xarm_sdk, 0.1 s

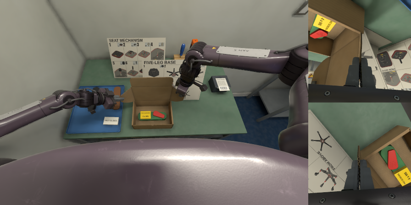R 479 -169 1024, 2 0 -100, -85 53 -2, 2. L 474 180 1005, 38 -60 -70, 85 53 1, 2. Base. Camera 120 -1 1632, 46 -1 -89, -3 -100 0
right.set_servo_cartesian([479.5, -168.6, 1024.2, -179.1, 0.2, -122.1])
right.set_gripper_position(16)
left.set_servo_cartesian([474.4, 179.6, 1004.5, 179.1, 45.2, 121.6])
left.set_gripper_position(16)
base.move(0.0, 0.0, 0.0)

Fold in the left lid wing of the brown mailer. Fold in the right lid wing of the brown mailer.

right.set_servo_cartesian([465.6, -159.8, 1023.7, -178.0, 1.6, -134.4])
right.set_gripper_position(1)
left.set_servo_cartesian([458.4, 169.0, 1002.0, 177.5, 46.5, 132.5])
left.set_gripper_position(0)
base.move(0.0, -0.2, 0.0)
